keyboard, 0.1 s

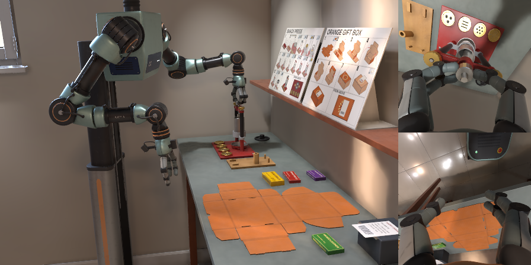R -124 518 1386, 14 99 -2, 13 0 99, 74, tips 0 -46 145, 12 45 147, -12 45 147. L 189 397 2091, -1 100 -3, -37 2 93, 22, tips 0 21 129, 12 -18 130, -12 -18 130. Base. Camera 645, -1 25 97, 100 4 0

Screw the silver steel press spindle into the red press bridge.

L> e12 x15
